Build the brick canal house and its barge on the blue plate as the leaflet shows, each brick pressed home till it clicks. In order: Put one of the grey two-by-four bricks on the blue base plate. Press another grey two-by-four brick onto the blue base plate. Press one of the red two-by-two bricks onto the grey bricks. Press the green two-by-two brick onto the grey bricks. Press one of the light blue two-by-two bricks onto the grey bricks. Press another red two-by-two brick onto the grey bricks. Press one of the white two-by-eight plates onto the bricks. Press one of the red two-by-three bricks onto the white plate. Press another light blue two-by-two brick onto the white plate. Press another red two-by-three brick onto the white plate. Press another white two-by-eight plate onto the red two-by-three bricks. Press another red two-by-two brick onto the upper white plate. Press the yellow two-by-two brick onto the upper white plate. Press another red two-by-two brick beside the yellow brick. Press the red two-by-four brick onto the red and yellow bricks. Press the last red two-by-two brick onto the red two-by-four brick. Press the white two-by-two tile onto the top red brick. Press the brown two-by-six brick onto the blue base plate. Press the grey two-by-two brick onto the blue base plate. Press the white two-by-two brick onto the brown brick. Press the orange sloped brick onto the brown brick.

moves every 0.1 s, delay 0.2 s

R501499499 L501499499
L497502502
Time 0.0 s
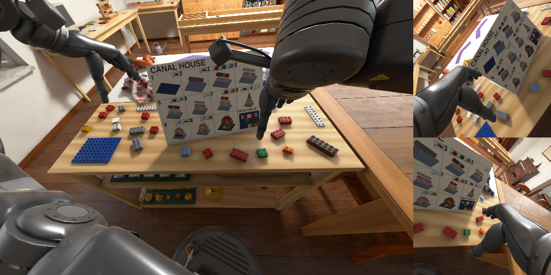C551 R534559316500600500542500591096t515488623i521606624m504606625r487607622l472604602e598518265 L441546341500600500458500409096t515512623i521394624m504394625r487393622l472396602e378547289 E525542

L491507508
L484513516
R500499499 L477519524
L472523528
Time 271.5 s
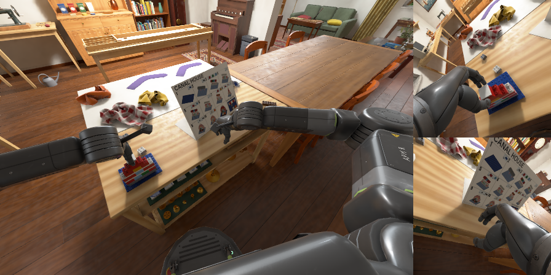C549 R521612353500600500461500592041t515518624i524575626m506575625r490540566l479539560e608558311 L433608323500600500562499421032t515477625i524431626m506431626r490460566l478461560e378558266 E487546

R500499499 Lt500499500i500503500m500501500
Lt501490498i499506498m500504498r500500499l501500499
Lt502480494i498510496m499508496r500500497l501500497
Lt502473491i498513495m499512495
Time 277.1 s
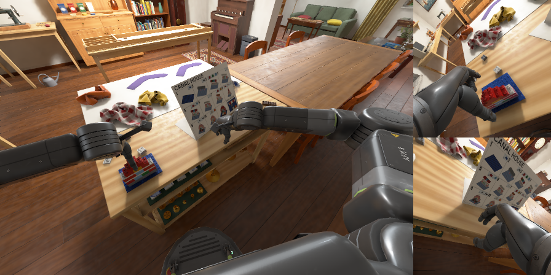C549 R521612353500600500461500592041t515518624i524575626m506575625r490540566l479539560e608558311 L433606324501600499562499421071t515512623i515396624m506456574r490460566l479461559e379558266 E487546

L477492508500488500500t500488496i500512497
L470494510500484500500t500490490i500511491e497495496
L466496512500481500500t500489484i500512484e498495497
L465498512500481500500t500493488i501510486e499498498
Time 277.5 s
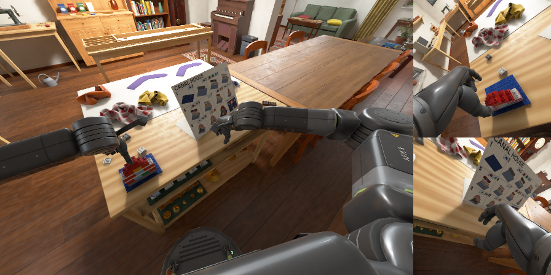C549 R521612353500600500461500592041t515518624i524575626m506575625r490540566l479539560e608558311 L426603327501600499571499430046t516494622i515411624m506456574r490460566l479461559e378556265 E487546

L465499513500481501500t500496492i500503492e499500499
L465500512500481501500t500499499i500500501e500499501
L465499512501481501500t500492499i500506500m500500498r500500499l500500499
L465500512500481500500t500499500i500501499m500501500r500500501l500500501
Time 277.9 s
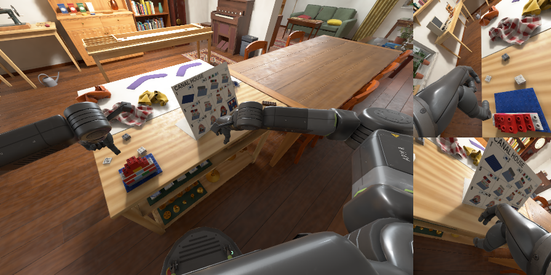C549 R521612353500600500461500592041t515518624i524575626m506575625r490540566l479539560e608558311 L411603332501600499588499452031t516485608i516422608m506456574r490460566l479461559e377555264 E487546

L465502512500481500500t500494499i501506497m500500499r500500499l500500499
L466506512500481501500t500502499i500498499m500500501r500500501l500500501
L467518512500482501500t500502499
L471531511500484501500
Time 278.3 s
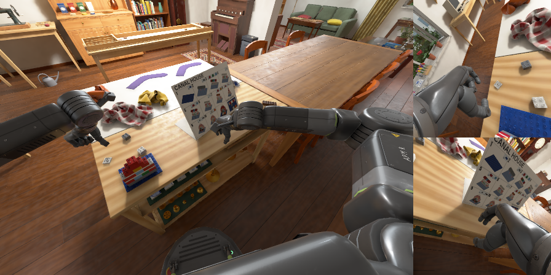C549 R521611353500600500461500592041t515518624i524575626m506575625r490540566l479539560e608558311 L394604338501600499598499483024t516480607i516426608m506456573r490460565l478461559e379556266 E487546

L479543507501488501500
L488549503501493501500e507519505
L495550500e506518503
L499544500
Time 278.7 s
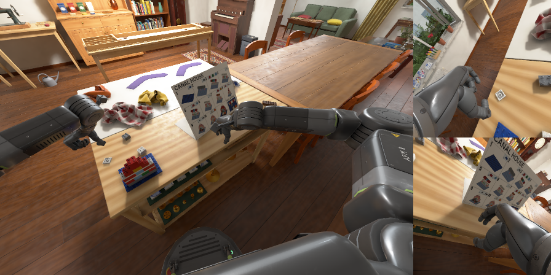C549 R521611353500600500461500592041t515518624i524575626m506575625r490540566l479539560e608558311 L385619342501600499600499500028t516483607i516424608m506456574r490460566l478461560e382563269 E487546

L501534499
L501520499
L500510499
L500504499
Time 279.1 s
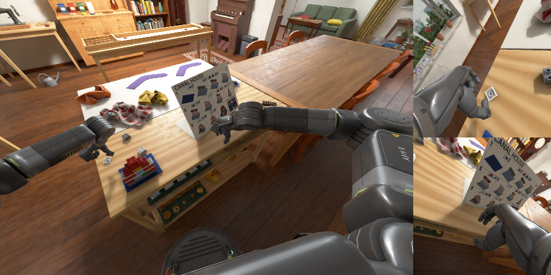C549 R521612353500600500461500592041t515518624i524575626m506575625r490540566l479539560e608558311 L385636342500600499600500501028t516483607i516424608m506456574r490460566l478461560e384570270 E487546

L500501499
hold
hold
hold
